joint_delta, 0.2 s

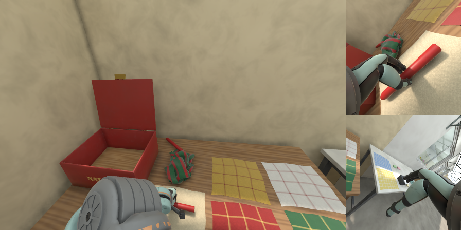R joints 54 66 -35 113 70 -77 66, 560 -231 1107, 29 6 -96, 94 19 30, 81, tips 13 -10 103, 18 89 104, 3 90 105. L joints -44 15 16 137 22 -80 72, 156 446 820, 0 0 -100, -56 -83 0, 15, tips 12 -24 104, 19 -51 105, 3 -53 105. Torso joints 298. Base. Head 69 26. Camera 63 86 1456, 29 84 -46, 93 -36 -7

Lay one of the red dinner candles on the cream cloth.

Rt500500500i500500500m500500500 L500500500499499501500485t503475490i498517492m500509496 B500500500
